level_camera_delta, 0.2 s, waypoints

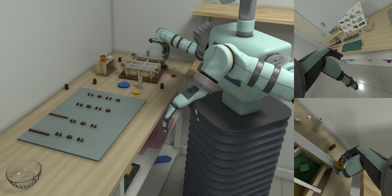R 131 737 1919, -1 100 -2, 43 2 90, 21, tips 11 21 104, 19 55 105, 5 54 105. L 100 466 715, 0 100 0, 91 0 43, 81, tips 13 10 103, 18 -89 104, 3 -90 105. Base. Camera 828, 1 48 88, 100 -2 0

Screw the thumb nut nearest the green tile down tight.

R496499501501539498485t505508499i500496499m500497499 L498501500500500500500 B500500500
